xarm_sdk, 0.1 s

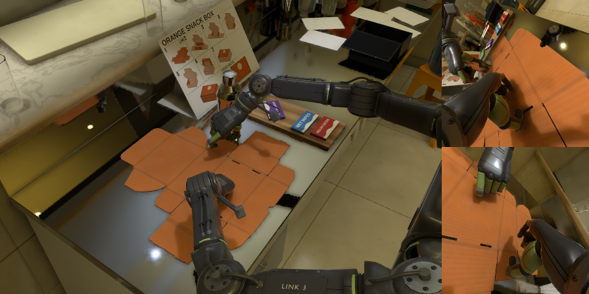R 669 -164 49, 21 2 -98, 34 94 9, 30, tips 16 16 107, 16 78 107, 6 44 74, -10 41 66, -22 39 60. L 566 9 0, 24 -1 -97, -3 100 -1, 29, tips 16 -17 107, 16 -77 107, 6 -44 74, -10 -40 66, -22 -39 60. Base. Camera 115 620 911, 43 -60 -67, -82 -58 -1
right.set_servo_cartesian([669.3, -164.0, 49.0, 174.7, 11.1, 158.9])
right.set_gripper_position(263)
right.move_thumb(15.9, 16.1, 107.1)
right.move_index(16.0, 77.9, 107.2)
right.move_middle(6.1, 43.6, 73.9)
right.move_ring(-9.7, 40.7, 65.9)
right.move_little(-21.6, 39.3, 59.7)
left.set_servo_cartesian([565.9, 9.2, 0.1, -179.2, 14.0, -178.3])
left.set_gripper_position(253)
left.move_thumb(15.8, -16.6, 106.8)
left.move_index(16.1, -76.8, 107.4)
left.move_middle(6.1, -43.5, 74.3)
left.move_ring(-9.9, -39.9, 65.9)
left.move_little(-21.5, -39.1, 59.9)
base.move(0.0, 0.0, 0.0)

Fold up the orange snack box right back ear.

right.set_servo_cartesian([676.2, -158.3, 36.4, 174.8, 11.3, 159.0])
right.move_thumb(16.2, 15.6, 107.0)
right.move_index(15.9, 77.3, 107.3)
right.move_middle(6.1, 44.3, 74.6)
right.move_ring(-9.8, 41.0, 66.1)
right.move_little(-21.4, 39.4, 59.7)
left.set_servo_cartesian([565.0, 11.8, -5.0, -179.4, 13.8, -178.3])
left.set_gripper_position(267)
left.move_thumb(17.5, -14.4, 106.8)
left.move_index(15.7, -76.1, 107.8)
left.move_middle(6.1, -42.8, 74.2)
left.move_ring(-10.3, -40.0, 66.2)
left.move_little(-21.5, -39.1, 60.1)
base.move(0.0, -0.1, 0.0)
